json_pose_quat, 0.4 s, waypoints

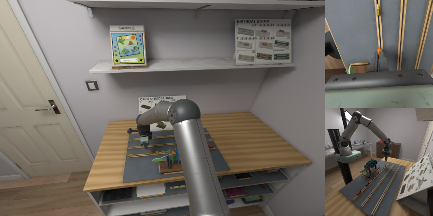R 584 182 934, 1 0 -100, 100 0 1, 3. Base. Camera 21 139 1603, 83 -10 -55, -12 -99 0
{"arm": {"position": [0.584, 0.182, 0.934], "rotation": [0.001, 0.707, 0.707, 0.003], "gripper": 0.003}, "base": [0.000, 0.000, 0.000]}

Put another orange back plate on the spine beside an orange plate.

{"arm": {"position": [0.529, 0.070, 1.016], "rotation": [0.000, 0.706, 0.708, 0.000], "gripper": 0.000}}
